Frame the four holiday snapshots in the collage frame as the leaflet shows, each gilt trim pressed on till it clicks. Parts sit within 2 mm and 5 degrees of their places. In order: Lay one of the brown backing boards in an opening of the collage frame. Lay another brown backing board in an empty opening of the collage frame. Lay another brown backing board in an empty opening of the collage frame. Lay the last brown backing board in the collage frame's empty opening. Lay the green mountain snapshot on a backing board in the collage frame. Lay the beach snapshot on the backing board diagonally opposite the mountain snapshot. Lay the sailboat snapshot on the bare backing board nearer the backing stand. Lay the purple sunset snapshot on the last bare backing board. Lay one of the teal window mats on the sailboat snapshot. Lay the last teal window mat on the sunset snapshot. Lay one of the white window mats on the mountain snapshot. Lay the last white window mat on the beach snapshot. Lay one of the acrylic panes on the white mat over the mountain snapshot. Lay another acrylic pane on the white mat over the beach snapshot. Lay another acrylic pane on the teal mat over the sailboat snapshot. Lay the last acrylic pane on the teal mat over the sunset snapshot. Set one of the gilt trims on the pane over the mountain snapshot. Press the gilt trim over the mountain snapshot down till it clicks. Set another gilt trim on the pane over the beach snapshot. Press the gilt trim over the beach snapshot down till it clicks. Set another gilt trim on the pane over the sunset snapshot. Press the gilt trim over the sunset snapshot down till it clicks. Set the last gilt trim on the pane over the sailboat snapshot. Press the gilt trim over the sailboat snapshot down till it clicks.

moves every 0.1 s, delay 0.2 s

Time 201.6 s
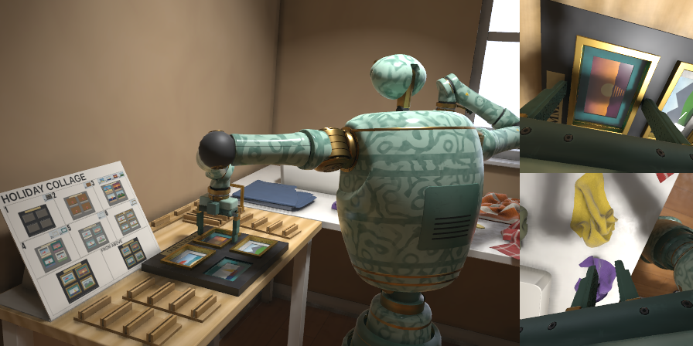C514 R671578692500600499510499400026e729560669 L479645615501600500591499459110e480562548

hold
hold
hold
L501500500
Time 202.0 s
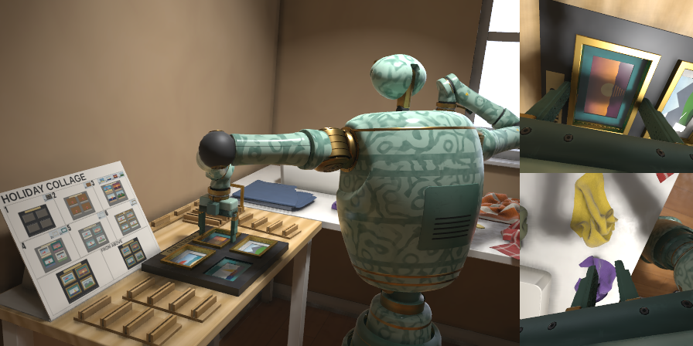C514 R671578692500600499510500400026e729560669 L479645615501600500591499458098e480562548

L501502500500499500500
L501504500
L501507500
L501509500
L501510500
L501511500
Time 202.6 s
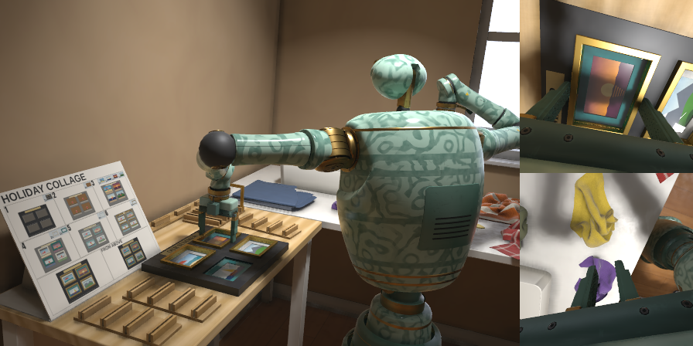C514 R671578692500600500510500400026e729559669 L479645615501600500591499459098e480562548

hold
L501510500
L501506500
L501502500
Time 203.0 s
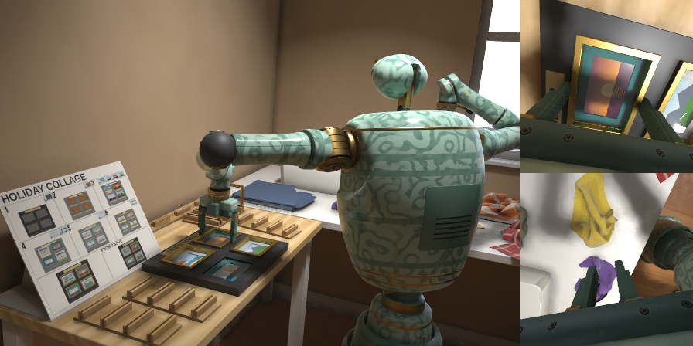C514 R671578692500600500510500400026e729559669 L479645615501600500591499459098e480562548

L501499500
L501497500
hold
hold
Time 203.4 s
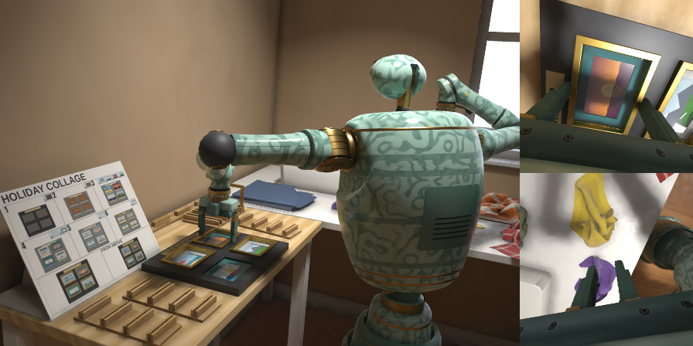C514 R671578692500600499510499400026e729560670 L479645615501600500591499459098e480562548

L501497500500500500512
hold
hold
hold
L500499500
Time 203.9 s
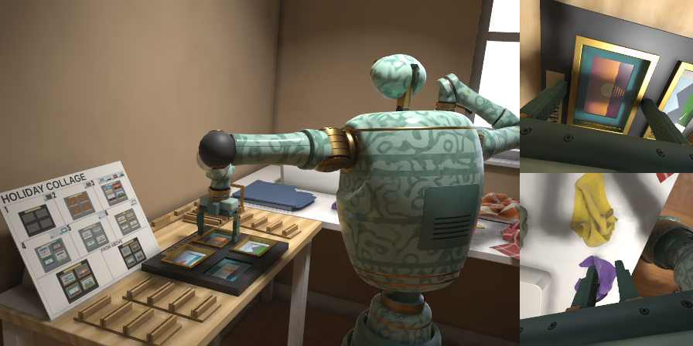C514 R671578692500600500510500400026e729559669 L479645615501600500591500459110e480562548

L500493500
L500487502500499500460
L500483513500493500460
L501483526500487500460
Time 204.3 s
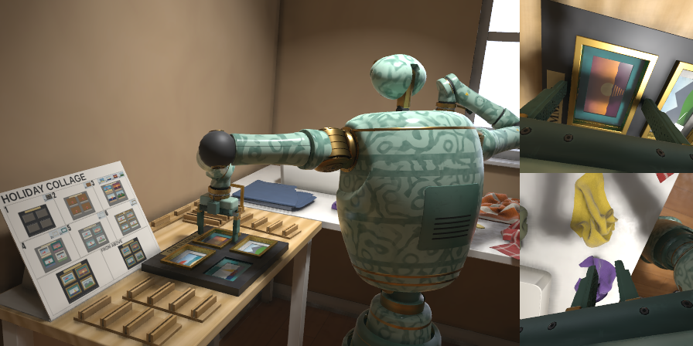C514 R671578692500600499510499400026e729560669 L479643615501600500591499459110e480561548

L501485540500481500465
L501487549500476500500
L501488553500474500500
L502488554500473500500
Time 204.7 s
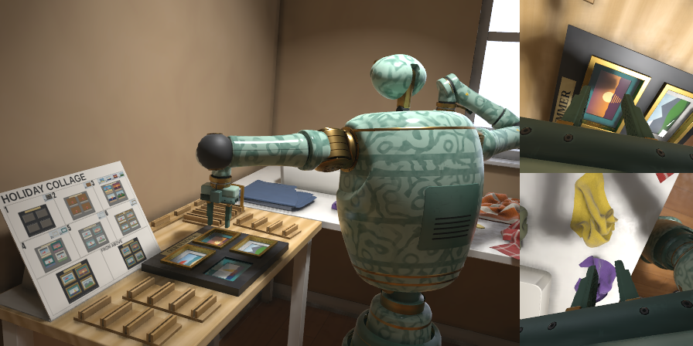C514 R671578692500600500510500400026e729560669 L479637624501600500597499475034e478565554

L502487553500473501500e495514552
L501487553500474501500
L501487553501474501500
L502488553501474501500
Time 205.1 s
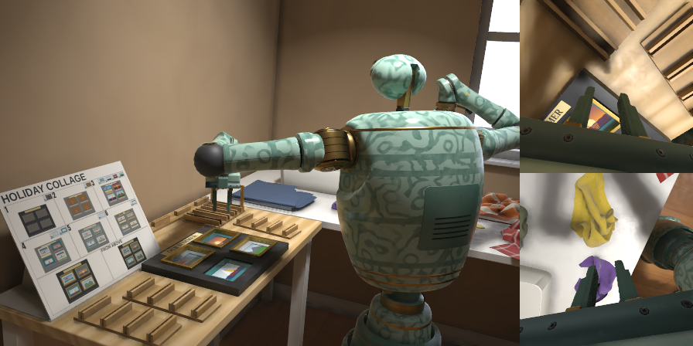C514 R671578692500600500510500400026e729560670 L480632647501600499599499514035e474574575

L501488552500474501500
L501488552500474501500
L501488552501474501500
L501487553501474501500
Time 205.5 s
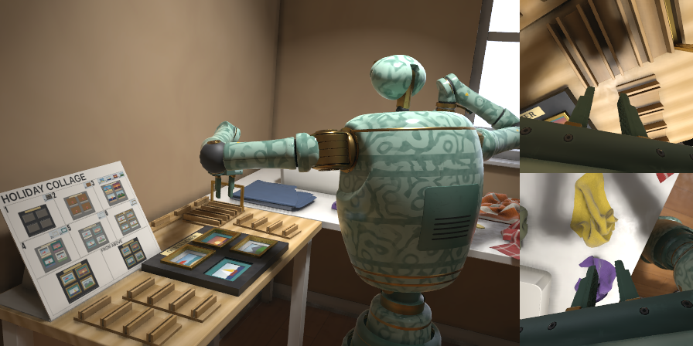C514 R671578692500600500510500400026e729560670 L480626669501600499587500549035e477576597

L501488553501474501500
L500488551501475501500e531485552
L500490543501478502500e532483545
L500491533501483502500e530484536
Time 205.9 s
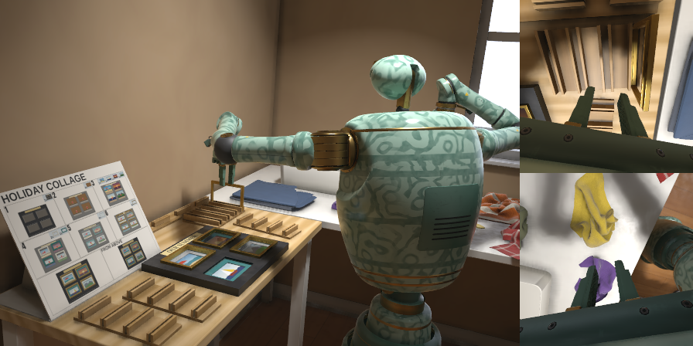C514 R671578692500600500510500400026e729560670 L481621691501600499562500578035e486574620

L499496518501491501500
L498499506
hold
hold
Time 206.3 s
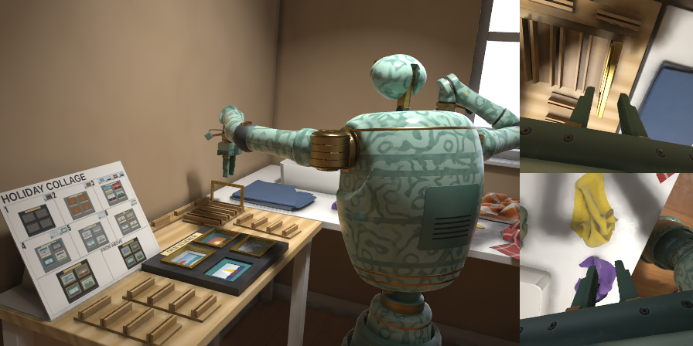C514 R671578692500600499510500400026e729560670 L481618706501600499541500591035e498568636

L500508499
L500516499501500500500
L499521499
L499521499501500499500
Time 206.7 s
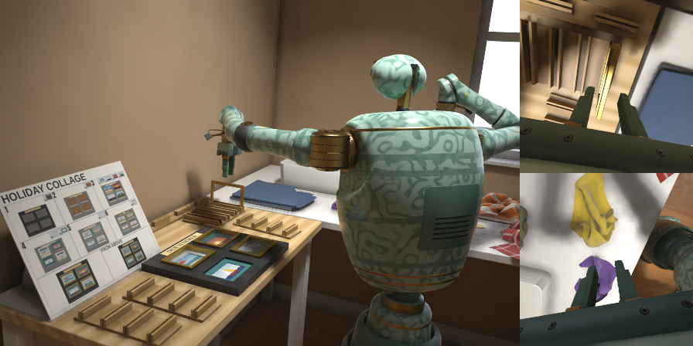C514 R671578692500600500510500400026e729560670 L481619706500600500541500591035e498568635

L500520499
L500517499501500500465
L500510499
hold
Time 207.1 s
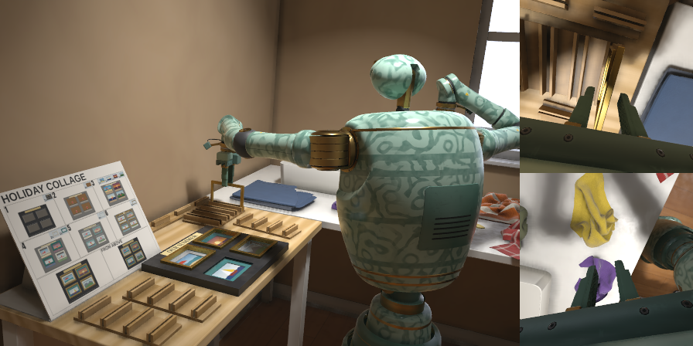C514 R671578692500600499510499400026e729560670 L481628706501600501541499591035e497573635

hold
L500500500
L500487500
L500474497500502499500
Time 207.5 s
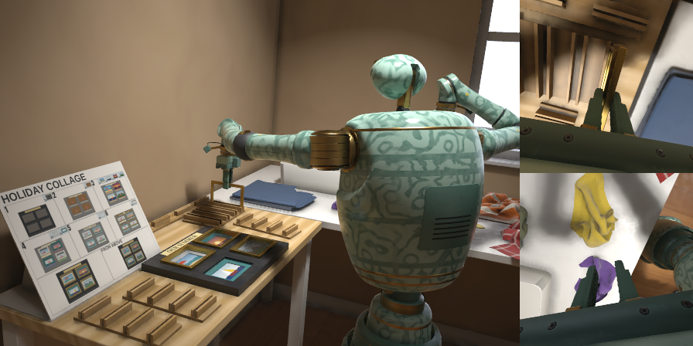C514 R671578692500600499510500400026e729560670 L481629705501600502541498591012e497575634

L501471482502508496500
L503480464503515492500
L504492450504521489500
L505499444504524488500
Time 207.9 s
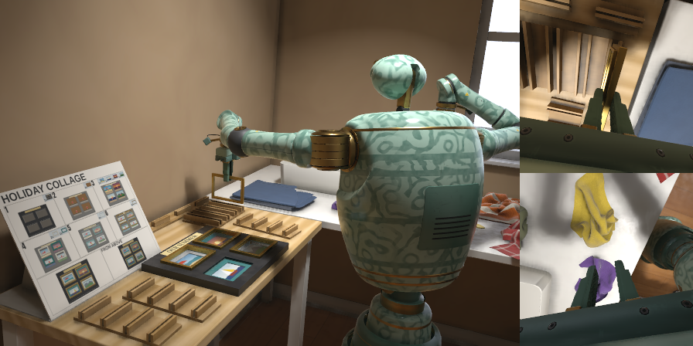C514 R671579693500600499510499400026e729560670 L481621701504600503547495588012e493571630

L506501441504525487500
L506501440504526487500
L505501440504526487500
L505502439504526488500
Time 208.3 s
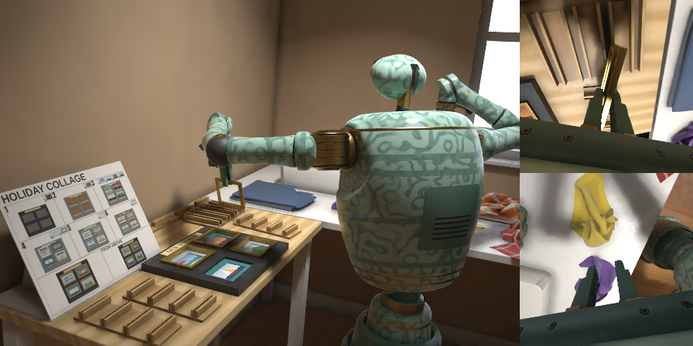C514 R671578692500600499510499400026e729560669 L483620678521598506572480566012e479574606

L505501439504526488500
L505501439504526487500
L505501439504525487500
L505501438504525487500
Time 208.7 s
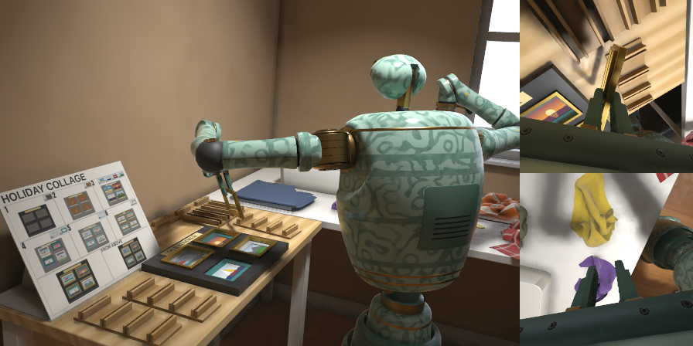C514 R671578692500600499510499400026e729560669 L485621653538592501587464534012e474573584

L504501438504526488500
L504501438504526488500
L504502438504523489500
L503502438503520490500
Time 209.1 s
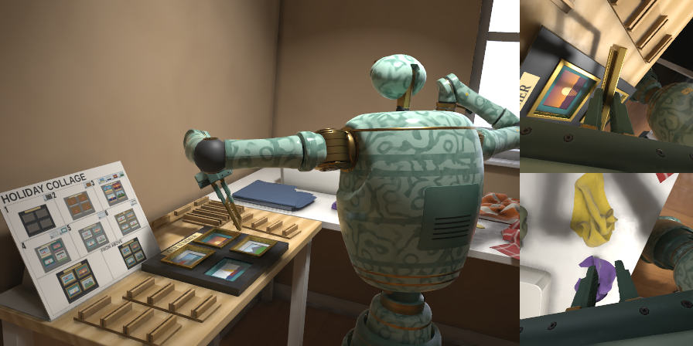C514 R671578692500600499510499400026e729560670 L486621628552585491585448500012e475569565

L503503438502517492500
L502505439501514493500
L502506439500509495500
L502506440500506497500
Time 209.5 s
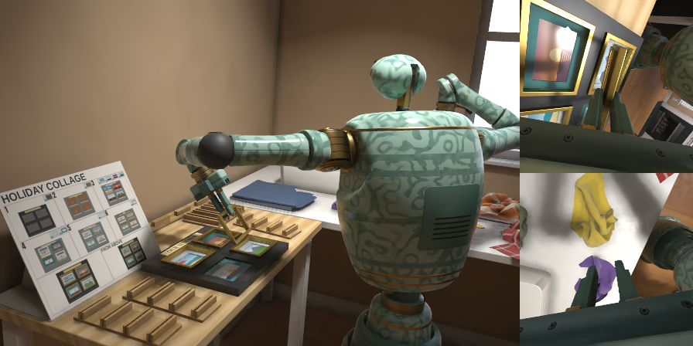C514 R671578692500600499510499400026e729560670 L488623603558579480575438475012e479563550

L502507440500504498500e521480469
L502507441499503499500e521482473
L501507449499503499500e518485479
L501505460
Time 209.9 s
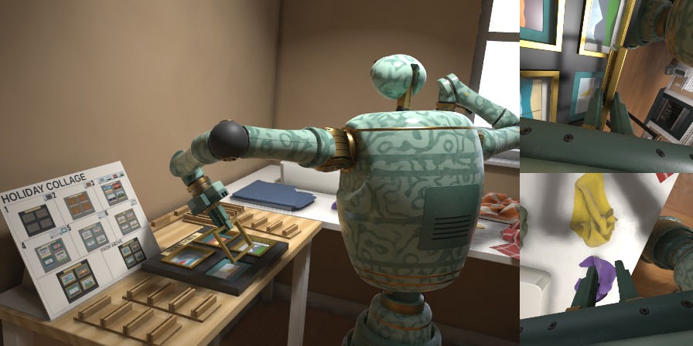C514 R671578692500600499510499400026e729560670 L488626579560576476570435469012e487554537

L500503478
L501500492
L500500499
hold
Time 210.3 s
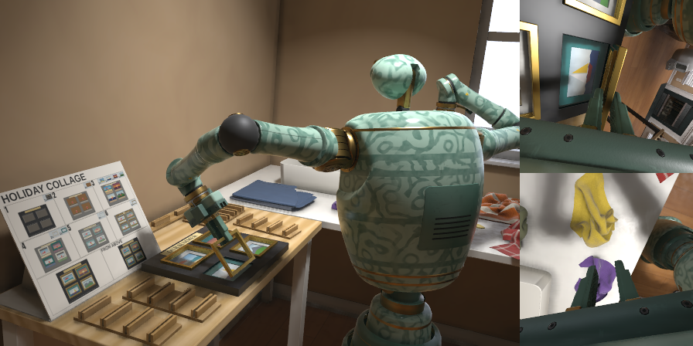C514 R671578692500600499510500400026e729560669 L489628565560576475569435468012e493549530

hold
L500500501
L500501502500499500500
L500502502
L500503500
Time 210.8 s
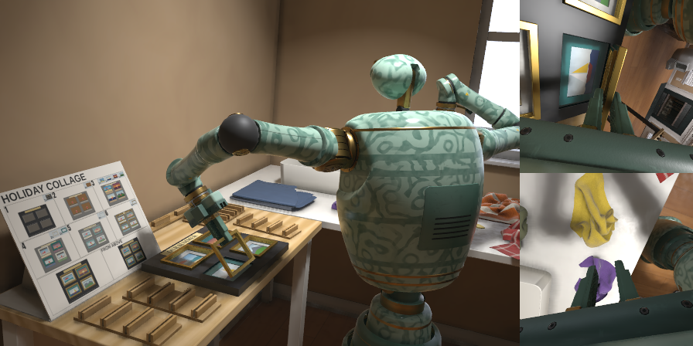C514 R671578692500600499510500400026e729560669 L489628565560576474569435468012e493548530

L500504500
L501504500500500500523
L501503500
hold
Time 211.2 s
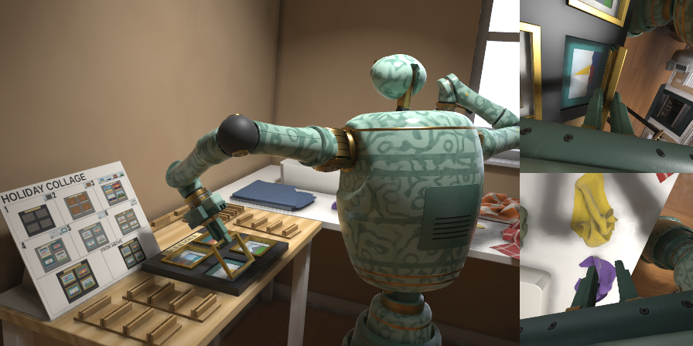C514 R671578692500600499510500400026e729560669 L489629566560576475569435469012e492549531

hold
hold
L497501501501500503500
L494504502502501506500
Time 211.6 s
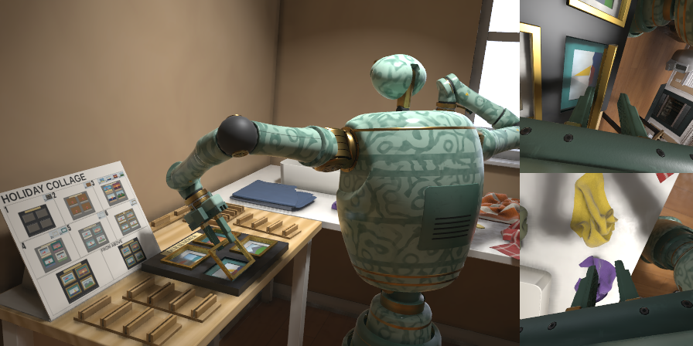C514 R671578692500600499510500400026e729560669 L489630566560576475569435469035e492550531

L490509504503501509500
L487514506504500510500
L489517505504500510500
L495518502504500509500
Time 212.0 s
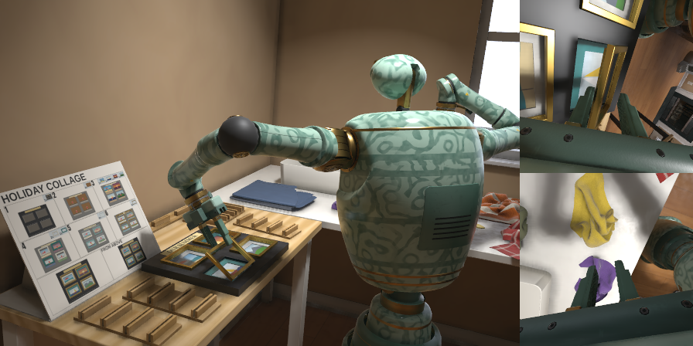C514 R671578692500600499510500400026e729560669 L486633567552582477575443466035e493550530

L499518500505500509500
L500517500505500509500e508504490
L496510502504500509500
L493501503503500508500
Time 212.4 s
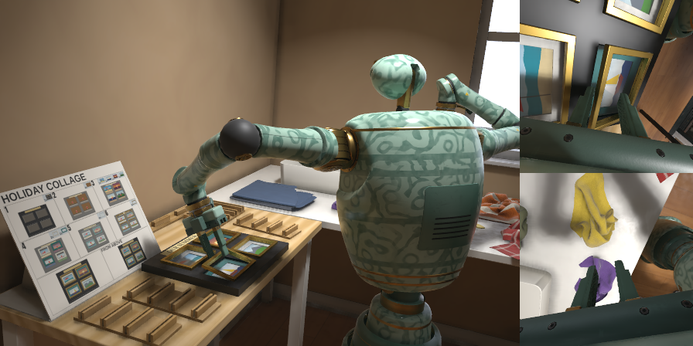C514 R671578692500600499510499400026e729560669 L484641568541589482581455463035e494551529

L498489501503500508500
L505481499504500509540
L511483497505500511540
L513490497506500512540
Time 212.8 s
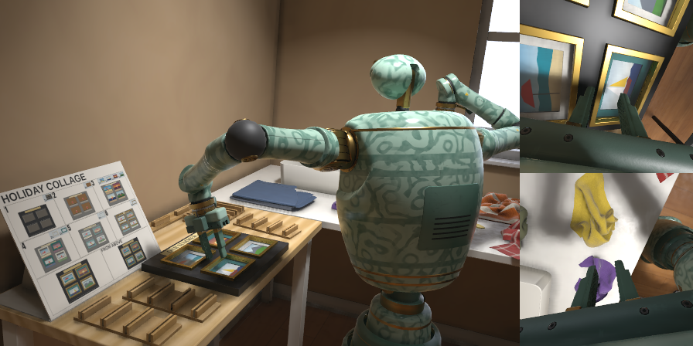C514 R670578692500600499510499400026e729560670 L482640569530594486586467461035e497551525

L514495496506500513539
L514495496506500513500e534497479
L513495497506500512500
L511496498505500509500
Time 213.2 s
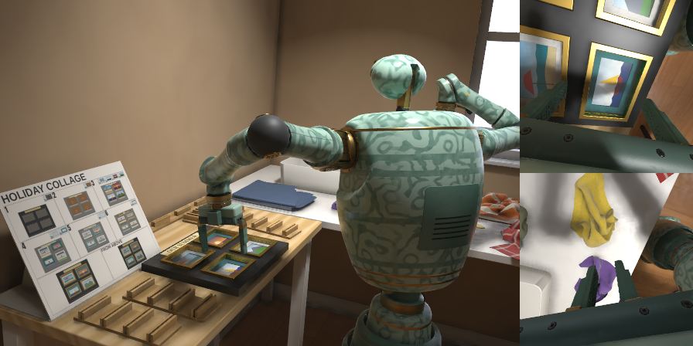C514 R671578692500600499510499400026e729560670 L488636567512599494590486459110e509546516

L506498499503500505500
hold
hold
hold
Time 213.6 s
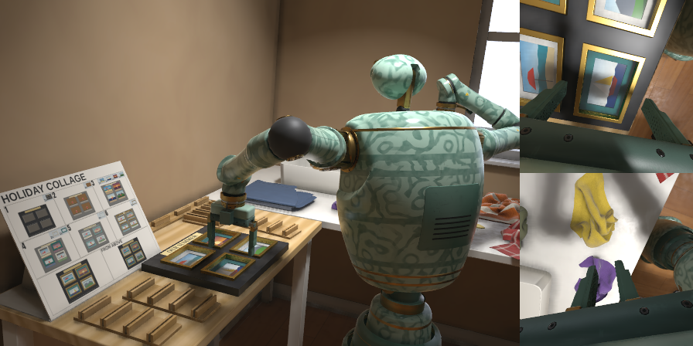C514 R671578692500600499510500400026e729560670 L491634567501600500591499459110e520546510

L499511495
L499522492
L499526493
L499521497
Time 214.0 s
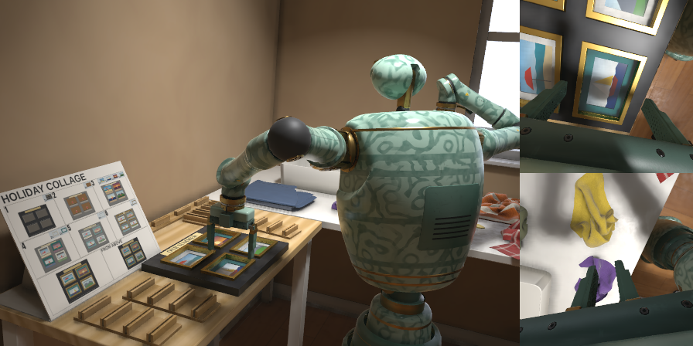C514 R671578692500600499510500400026e729560670 L491638565501600500591499459110e520546510

L500512499
hold
L500500499
L500500499500500500478e502503499
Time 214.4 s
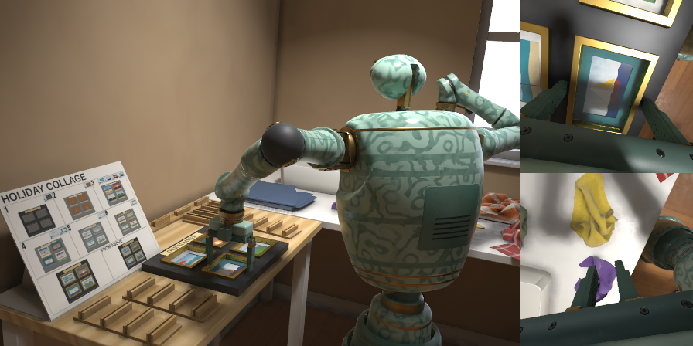C514 R671578692500600499510499400026e729560670 L491645564501600500591499459110e517549511

hold
hold
hold
hold
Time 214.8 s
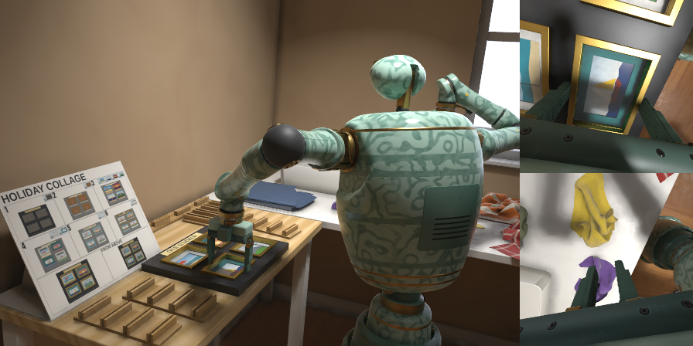C514 R671578692500600499510500400026e729560670 L490645564501600500591499459098e518550511

L501501500
L501504501
L501506501500499500500
L501508501
L501510500
L502510500
hold
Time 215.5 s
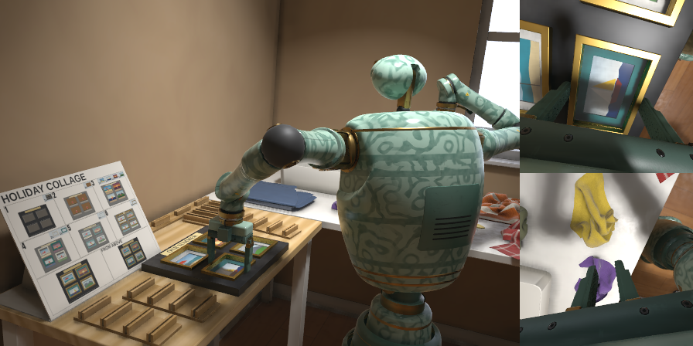C514 R671578692500600499510500400026e729560670 L490645564501600500591499459098e517550511

L501509500500500499500
L501505501
L501501501
L501498501
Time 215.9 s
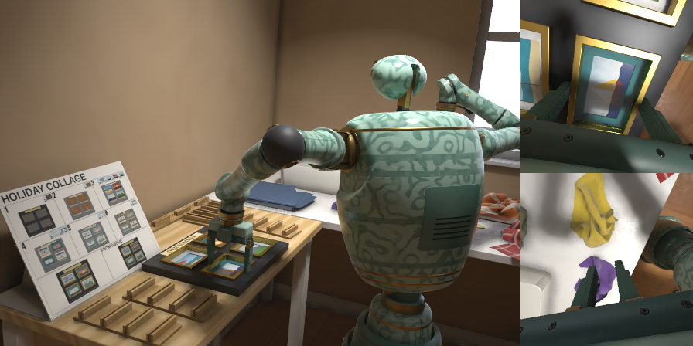C514 R671578692500600499510499400026e729560670 L490645564500600500591500459098e517550511

L501497501
L501496501
hold
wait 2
R501500500500500500540 L501497500500500499512
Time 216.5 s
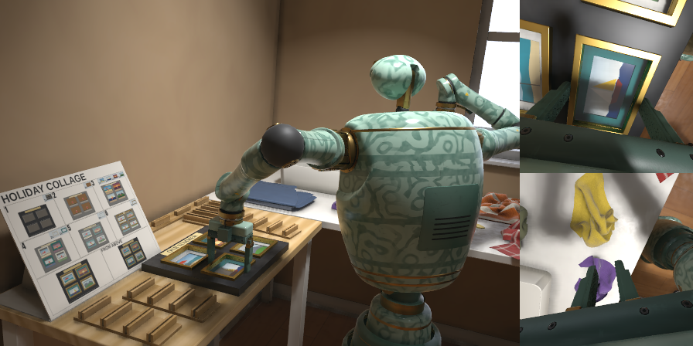C514 R670578692500600500510500400026e729560670 L490645564501600500591499460098e517550511

R501500500500500500540
R501500500500500500540
R500500500500500500540
R499500500500500500536 L500500500
hold
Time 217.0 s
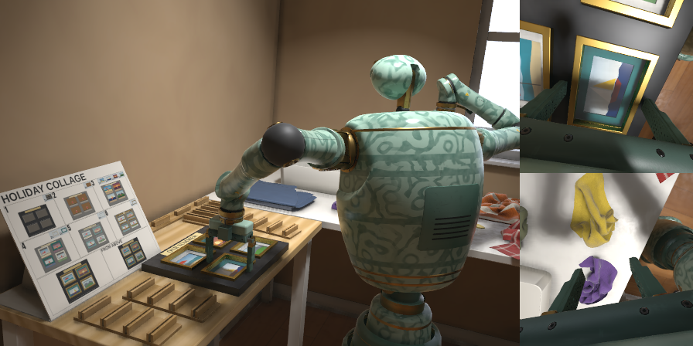C514 R671578692500600500510500400074e729560670 L491644565501600500591499460110e517549511

L500496500
L500490500
L500480500e510493496
L500470499e515489495
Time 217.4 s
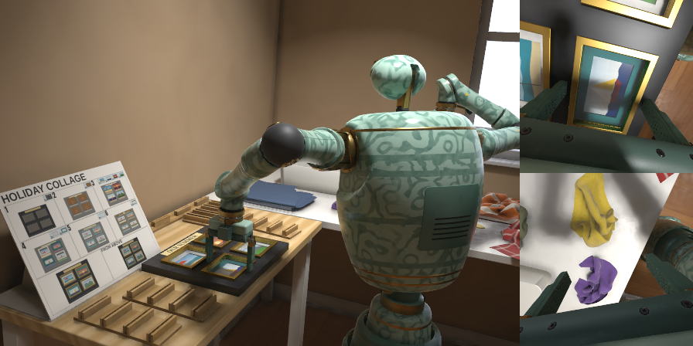C514 R670578692500600500510500400110e729560670 L491644565501600500591499460110e517549511

L496462498e517484497
L489456495e517481499
L480455492e513481501
L472458488e507484503
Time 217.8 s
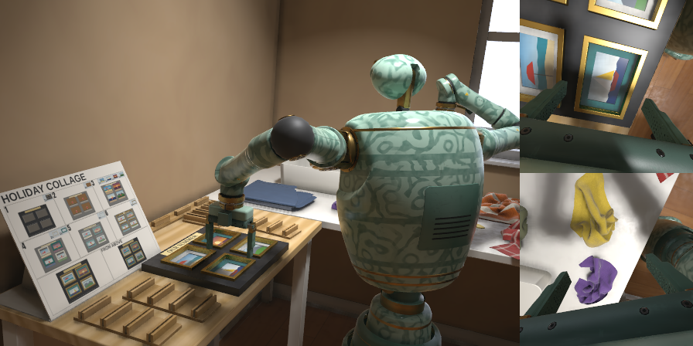C514 R671578692500600500510500400110e729560670 L490632564501600500591499460110e523544509

L466463485e501486504
L464464484e496487506
L466468485e494488507
L473474487e494490507
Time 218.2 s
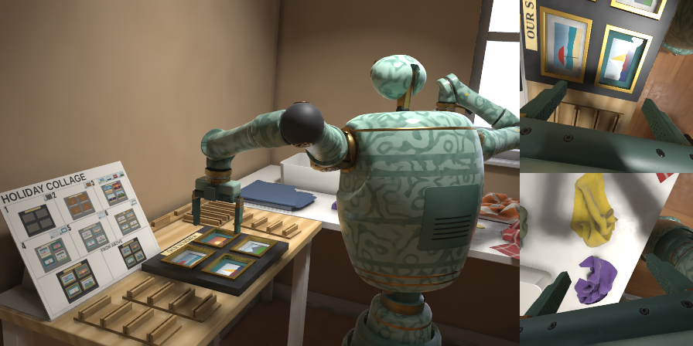C514 R671578692500600500510500400110e729560670 L480615560502600500591499459110e526537510

L482483492e495494505
L491492496
hold
hold
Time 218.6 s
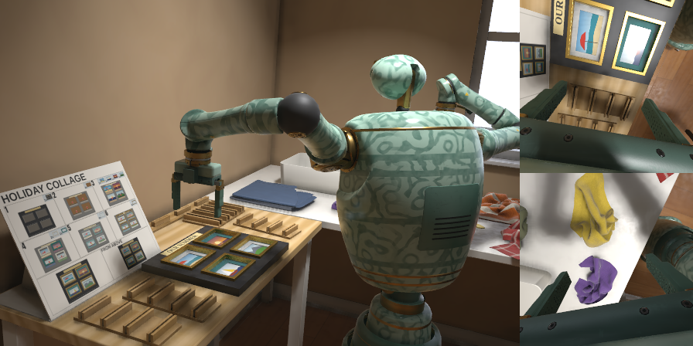C514 R670578692500600500510500400110e729560670 L468604555502600500591499459110e524533513

hold
hold
hold
hold
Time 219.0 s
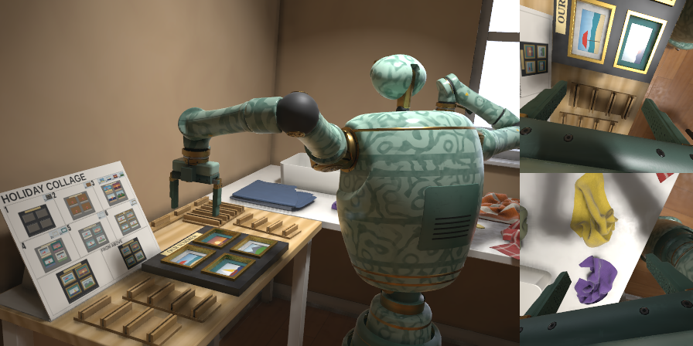C514 R671578692500600500510500400110e729560670 L468604555502600500591499459110e524533513

hold
hold
hold
hold
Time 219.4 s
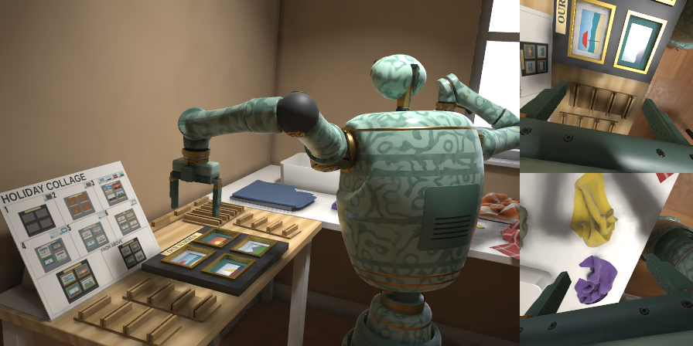C514 R670578692500600500510500400110e729560670 L468604555501600500591499459110e524533513

done
